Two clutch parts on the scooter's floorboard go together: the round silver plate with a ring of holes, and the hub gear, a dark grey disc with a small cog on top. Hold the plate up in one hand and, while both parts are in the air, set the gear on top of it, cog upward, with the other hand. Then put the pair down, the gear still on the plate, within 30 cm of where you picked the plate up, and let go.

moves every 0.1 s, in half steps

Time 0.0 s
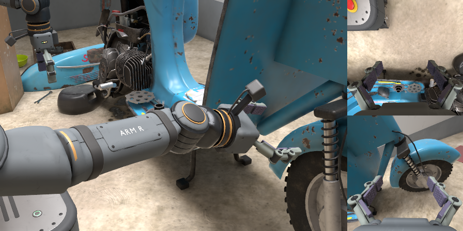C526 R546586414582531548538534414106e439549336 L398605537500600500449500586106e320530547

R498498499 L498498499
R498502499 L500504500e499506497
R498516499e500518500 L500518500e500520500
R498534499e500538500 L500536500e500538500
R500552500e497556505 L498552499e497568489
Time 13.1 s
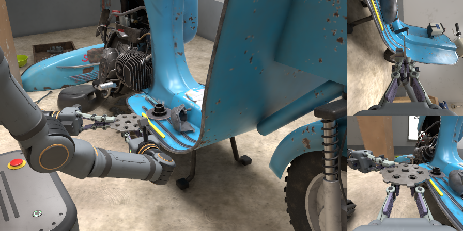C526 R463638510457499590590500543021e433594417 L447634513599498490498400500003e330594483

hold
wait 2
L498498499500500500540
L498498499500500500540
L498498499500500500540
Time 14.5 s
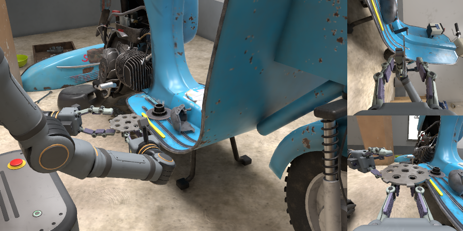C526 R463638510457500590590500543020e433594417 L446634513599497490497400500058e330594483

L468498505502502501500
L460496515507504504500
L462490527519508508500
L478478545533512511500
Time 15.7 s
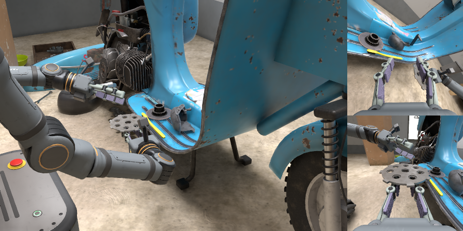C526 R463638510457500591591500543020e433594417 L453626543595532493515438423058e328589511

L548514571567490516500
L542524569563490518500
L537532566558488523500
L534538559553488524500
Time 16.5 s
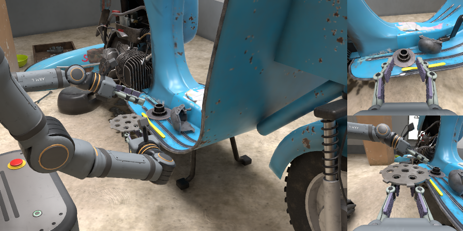C526 R463638510457500591591500543020e433594417 L465637563584547526530498405058e348596506

hold
hold
hold
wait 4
L508502502
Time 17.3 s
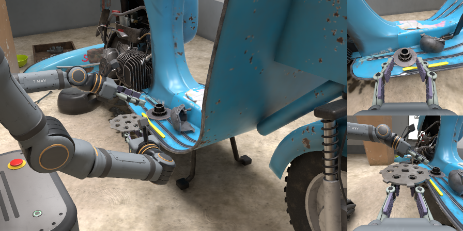C526 R463638510457500590590500543020e433594417 L465637563583548527531500405058e349597505

L518508505
L536518513499500502500
L548528517
L556530519
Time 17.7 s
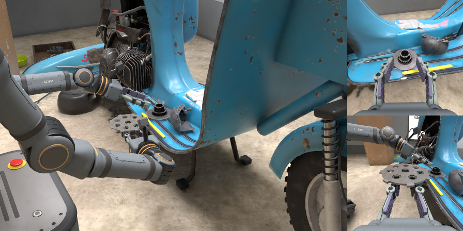C526 R463638510457500591591500543020e433594417 L469640564583548527531500405058e356597506

L553530515
L545522513
L535518510
L526512507
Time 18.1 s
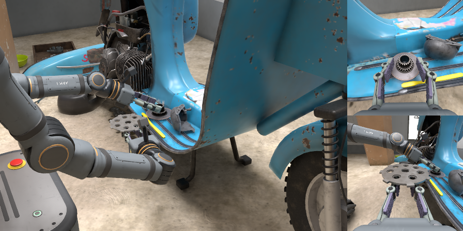C526 R463638510457500591591500543020e433594417 L479646567583549527531500405058e367597507

L518508505
hold
hold
hold
L500496500500500500460
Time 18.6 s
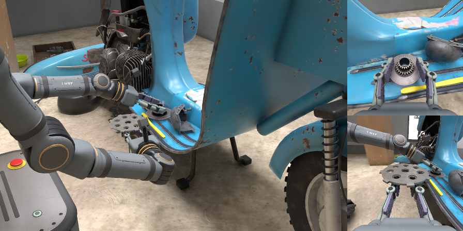C526 R463638510457500590591500543020e433594417 L481647568583549527531500405058e370596508

L500498500500500500460
L500498500500500500460
L498498499502500501460
L498496499502500501460
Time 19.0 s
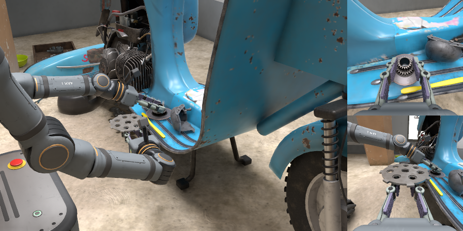C526 R463638510457500590590500543020e433594417 L481647568583549527531500405036e370596508

L498496499500500500464
hold
L500494500
L500488500
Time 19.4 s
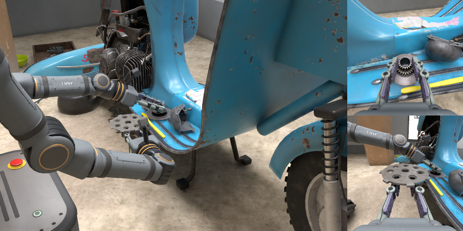C526 R463638510457500590590500543020e433594417 L481647568583549527531500405035e370596508

L498478499
L495464497
L490446493
L485428490502502496500
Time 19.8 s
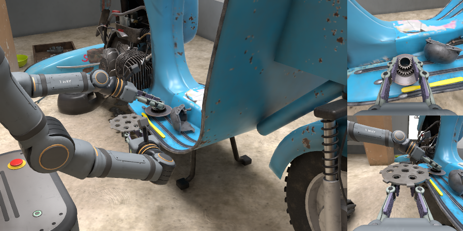C526 R463638510457500590590500543020e433594417 L481644568583549527531500405035e368596508

L484404484501506494500
L479392475501510494500
L478384456500516496500
L477388437501520498500
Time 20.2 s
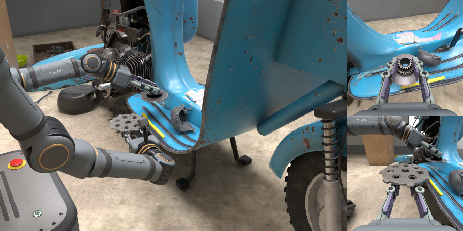C526 R463638510457500590590500543020e433594417 L477628565585548524528499404035e359597508

L472408414500524500500
L464432394501526503500
L458462377501526503500
L458480368500524500500
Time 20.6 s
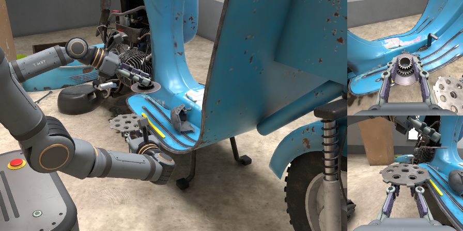C526 R463638510457500590590500543020e433594417 L472613549586549513515500401035e349597505

L454498366500522500500
L452508370498520499500
L456518383498516499500
L466526400499514497500
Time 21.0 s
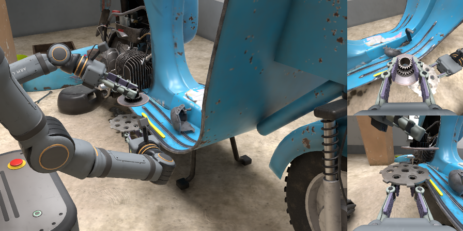C526 R463638510457500590590500543020e433594417 L462613524587549501502500400035e341598486

L481530426
L492532448
L500526470
L501518482500502500500
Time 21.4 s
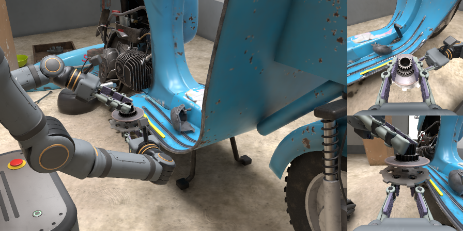C526 R463638510457500590590500543020e433594417 L460620513587549498498500400035e341596471

hold
L500500496
hold
hold
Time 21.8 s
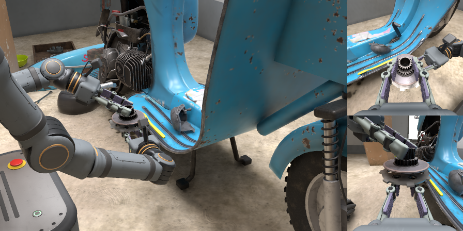C526 R463638510457500590590500543020e433594417 L460621512587549498497500400035e342596470

hold
L498498499
L497504501
L496508500
L496510498
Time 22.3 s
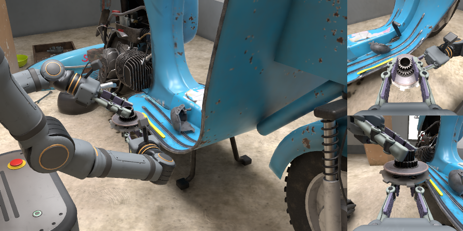C526 R463638510457500590590500543020e433594417 L460622512587549498497500400035e341596471

L498510499
L498510499
L500508500
L498506499
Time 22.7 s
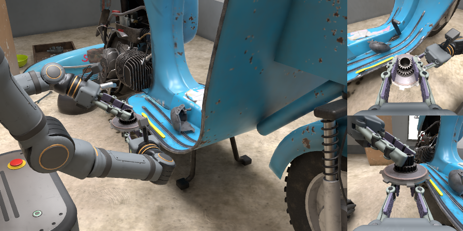C526 R463638510457500590590500543020e433594417 L460624512587549498497500400035e341596471

L498504499
L498502499
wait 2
R500498500500500500500 L498496499
hold
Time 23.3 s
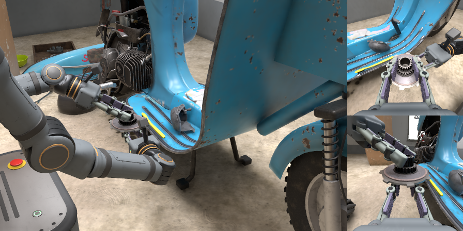C526 R463638510457500591591500543020e433594417 L460625512587549498497500400035e341596471

hold
L500496500
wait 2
L501498498500500500512
hold
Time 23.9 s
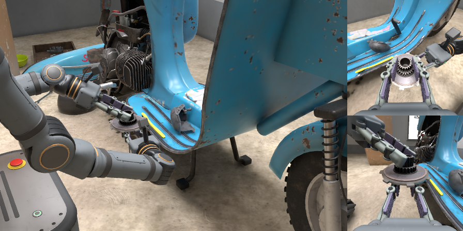C526 R463639510457500590590500543020e433593417 L460625512587549498497500400039e341596471

R498496499
hold
L497498501
L493494501
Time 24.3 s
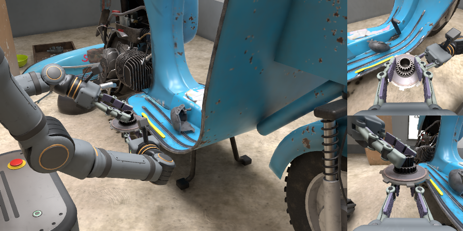C526 R463639510457500591591500543020e433594417 L460625512587549498497500400047e341596470

L484490500
L468482501
L453476502496498498500
L446474498489498494500
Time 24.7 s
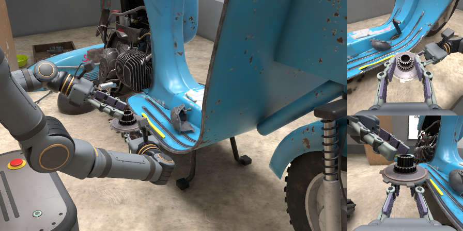C526 R463639510457500590590500543020e433594417 L454622513587548498498499400047e335595473

L446480491479496489500
L449492486465494485500
L452502488450490484500
L456510492438486484500
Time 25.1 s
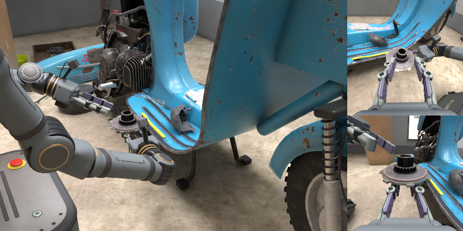C526 R463638510457500590590500543020e433594417 L445620510591539491501476403047e320589482

L460516499431482488500
L467522502430480491500
L473524504428482495500
L482526504428484495500
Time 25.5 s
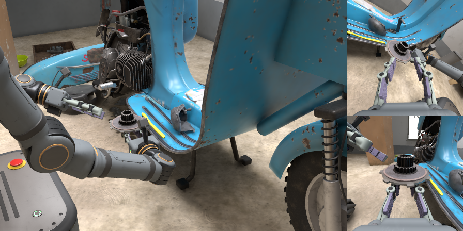C526 R463639510457500591591500543020e433594417 L439624511594531487508441420047e313584489

L486528504428486495500
L492528507430486491500
L495526509429486489500
L497522510431486485500
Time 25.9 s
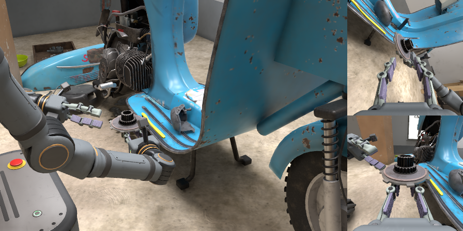C526 R463639510457500591591500543020e433594417 L437630512597517484510409460047e315586489

L499520511432486483500
L508514511441486484500
L520512509453486486500
L537506504470490488500
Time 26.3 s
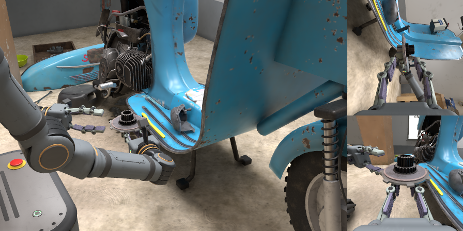C526 R463639510457500591591500543020e433594417 L439633514599502489502400495047e321590486

L544502499483494493500
L545498497
L539498496
L529498497
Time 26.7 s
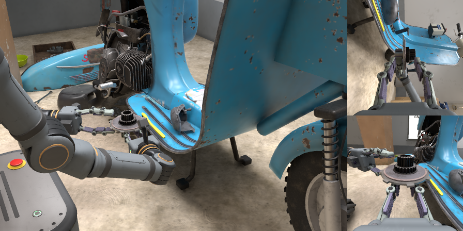C526 R463639510457500591591500543020e433594417 L447634514600499490499400500047e329594483

L517498498
hold
hold
hold
L498500499500500500460
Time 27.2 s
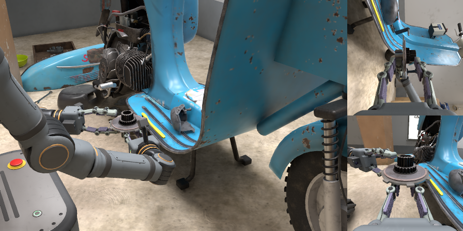C526 R463639510457500591591500543020e433594417 L449633514600500490500400500047e331594483

L498500499500500500460
L501498498500500500460
L501496498500500500460
L500496500500500500469
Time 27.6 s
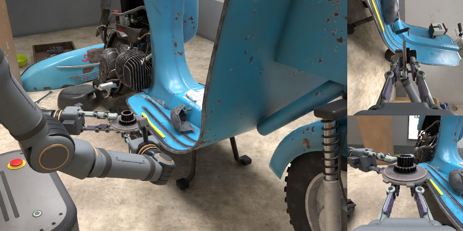C526 R463639510457500591591500543020e433594417 L449634513600500490500400500018e331594483

hold
hold
hold
hold
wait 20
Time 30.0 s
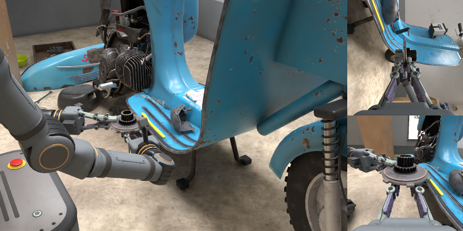C526 R462638510457500590590500543020e433594417 L449634514600500490500400500006e331594483

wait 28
R501496498501500498514
hold
hold
hold
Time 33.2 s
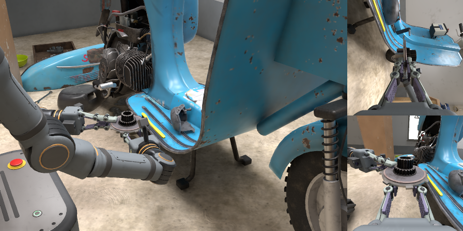C526 R463638510457500590590499543034e433593417 L449634514600501490501400500006e331594483

L501494498
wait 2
R500498496
R503498490
R510498478 L500492504
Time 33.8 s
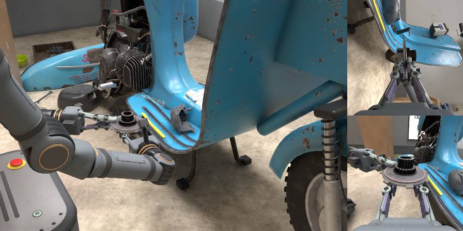C526 R463638509457500590590499543035e433594416 L449634514600501490501400500006e331594483

R517498464 L499488511500496496500
R523498449 L500478530500490496500
R528500436 L499468552500482496500
R528498436 L497460580500474496500
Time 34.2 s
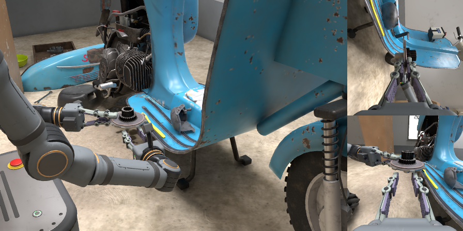C526 R466638503457500590590499543035e434595411 L449632517600500494500400500006e330594484

R527498442 L498458601500466496500
R518496458 L498464617499462497500
R514498471 L499474623501460498500
R506498485 L502486626501462498500
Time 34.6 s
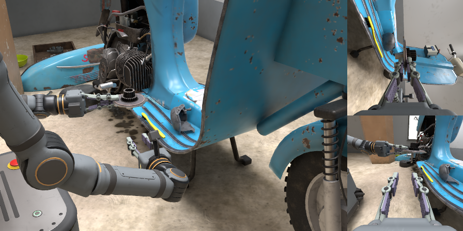C526 R470638493457500590590499543035e435596406 L448626535599500514500400500006e328593491

L504496627501462498500
L506508628501462498500
L507522626502460496500
L508538620502460496500
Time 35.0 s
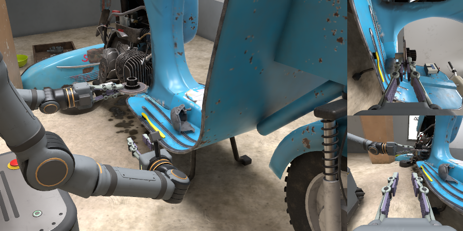C526 R471638492457500590590499543034e436596406 L449627561592500540499400500006e334595499

L510552615502458496500
L513560598501462498500
L517564582502466501500
L516560559502478501500
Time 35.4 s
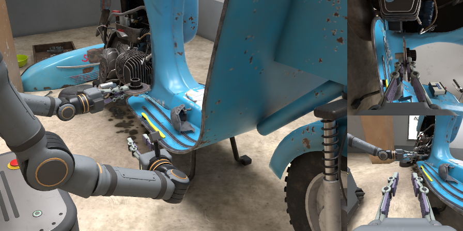C526 R471638492457500590590499543034e435596405 L451639580580499560499400500006e350598503

L516552538502488501500
L510540519
L508530507501498498500
L504518502
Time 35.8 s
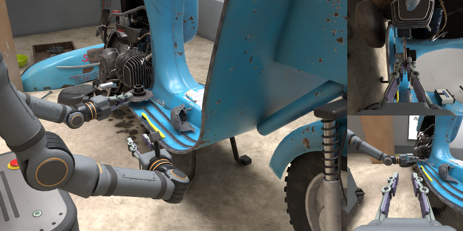C526 R471638492457500590590499543034e435596405 L453647585577499564499400499006e362597507

L501510498
L500504500
hold
L500500500
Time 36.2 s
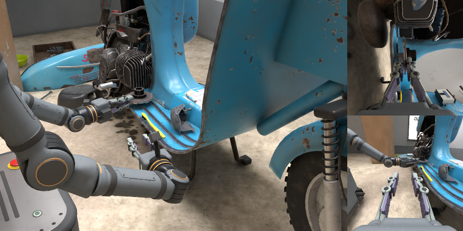C526 R471638492457500590590499543035e436596406 L454650585576498564499400499006e365597507

hold
hold
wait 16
L500500500500500500510
hold
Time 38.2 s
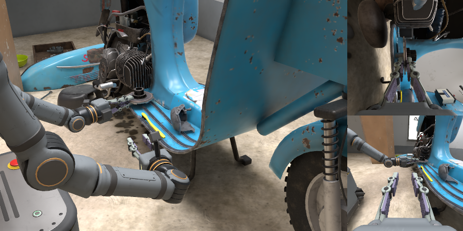C526 R471638492457500590590499543034e436596406 L454650585576498564498400499006e365597508

hold
L500498500
hold
hold
